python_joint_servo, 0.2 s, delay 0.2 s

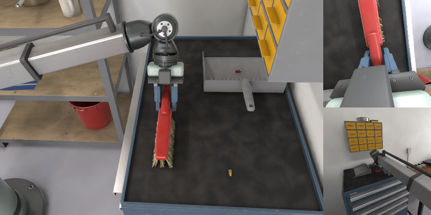R joints -52 102 227 249 -26 -104 92, 699 692 40, 31 -31 -90, -71 -71 0, 35. Camera 1136 344 644, -54 41 -74, 65 76 -6
arm.servo_j([-0.916, 1.774, 0.227, 0.249, -0.456, -1.810, 1.601])
arm.gripper.move(0.035)

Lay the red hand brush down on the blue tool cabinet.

arm.servo_j([-0.917, 1.777, 0.228, 0.250, -0.455, -1.813, 1.601])
arm.gripper.move(0.055)
